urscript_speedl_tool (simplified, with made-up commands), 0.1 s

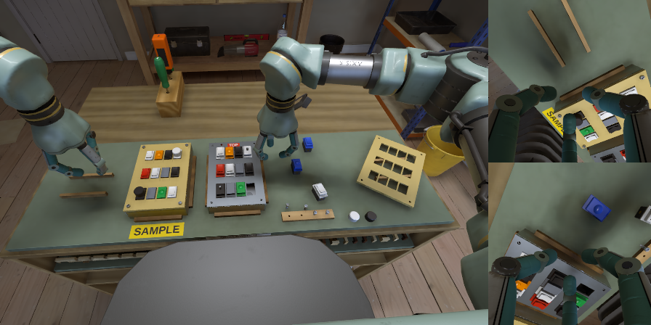R 76 465 399, 0 100 0, 14 0 -99, 36, tips 0 -26 147, 22 13 147, -22 13 147. L -350 429 322, 0 100 0, -6 0 100, 37, tips 0 27 146, 23 -14 147, -23 -14 147. Base. Head -4 52. Camera 577, 0 79 61, 100 0 0

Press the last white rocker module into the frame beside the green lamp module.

right: speedl(in_tool([0.172, 0.161, -0.001, 0.02, -0.01, -0.25]), a=5)
right: rq_move(187)
right: set_thumb([0.000, 0.000, 0.000])
right: set_index([0.000, 0.000, 0.000])
right: set_middle([0.000, 0.000, 0.000])
left: speedl(in_tool([0.000, 0.000, 0.000, 0.00, 0.00, 0.00]), a=5)
left: rq_move(188)
left: set_thumb([0.000, 0.000, 0.000])
left: set_index([0.000, 0.000, 0.000])
left: set_middle([0.000, 0.000, 0.000])
set_base([0.000, 0.000, 0.00])
set_head([0.00, 0.00])
